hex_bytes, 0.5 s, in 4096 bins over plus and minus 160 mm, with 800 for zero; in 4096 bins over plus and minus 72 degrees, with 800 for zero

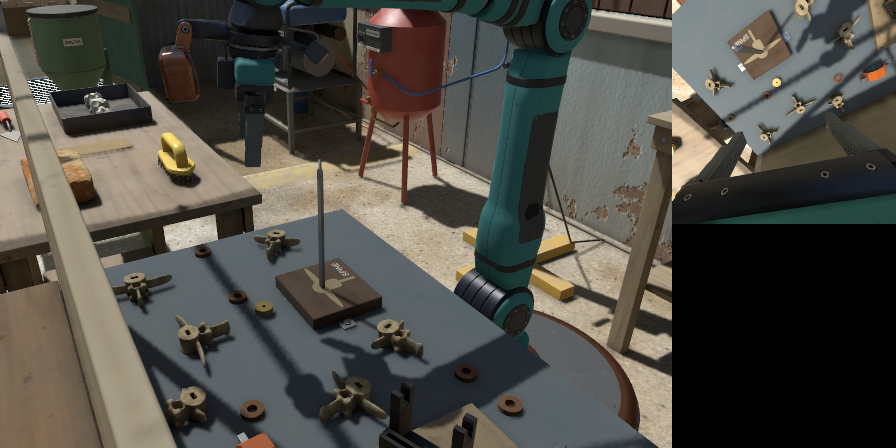R -123 275 783, -11 99 -2, 21 0 -98, 110. Camera 579, 0 46 89, 100 0 0

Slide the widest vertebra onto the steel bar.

726945A3387C6E39DB5D1
